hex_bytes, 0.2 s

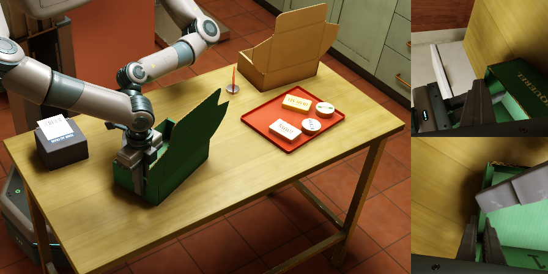R -109 1114 1053, 1 100 0, 57 0 82, 9. L -154 1057 1089, 1 48 -88, 1 88 48, 0. Base. Camera 1148, 4 66 75, 100 -6 0

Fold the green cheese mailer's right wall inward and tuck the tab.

7F07F47E0800800800F6E7AE6BB6DD7A981F830FAF8017FF7FD
